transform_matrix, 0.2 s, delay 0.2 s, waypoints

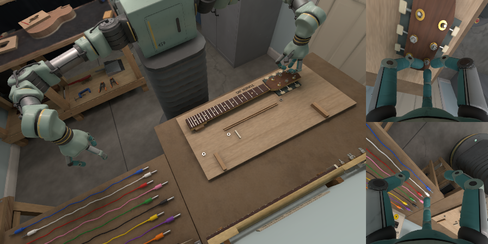R 420 -483 165, 0 0 -100, -36 93 0, 80, tips 0 -48 147, 42 24 147, -42 24 147. L 389 469 73, 1 -1 -100, -63 -78 1, 16, tips 0 17 132, 13 -9 133, -14 -7 132. Base. Camera 825 -177 739, -53 9 -84, 41 90 -16
right matrix: -0.933 -0.360 0.005 0.420 -0.360 0.933 0.000 -0.483 -0.004 -0.002 -1.000 0.165; gripper: 0.080; thumb: 0.000 -0.048 0.147; index: 0.042 0.024 0.147; middle: -0.042 0.024 0.147
left matrix: 0.779 -0.628 0.005 0.389 -0.628 -0.779 -0.011 0.469 0.011 0.005 -1.000 0.073; gripper: 0.016; thumb: 0.000 0.017 0.132; index: 0.013 -0.009 0.133; middle: -0.014 -0.007 0.132
base: 0.000 0.000 0.000

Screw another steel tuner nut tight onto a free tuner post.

right matrix: -0.933 -0.360 0.004 0.420 -0.360 0.933 0.001 -0.483 -0.004 0.000 -1.000 0.165
left matrix: 0.947 -0.320 0.003 0.419 -0.320 -0.947 -0.004 0.377 0.004 0.003 -1.000 0.078; gripper: 0.017; index: 0.014 -0.009 0.133; middle: -0.015 -0.009 0.132
